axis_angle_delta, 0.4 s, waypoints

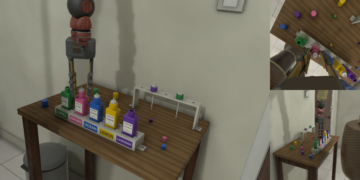R 473 -38 129, 0 0 -100, 81 -58 0, 36. Base. Camera 110 -671 433, 65 66 -38, 73 -68 9

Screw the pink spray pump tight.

position: 0.1 0.0 0.0; rotation: -0.01 0.04 1.00 3.7; gripper: 1.5
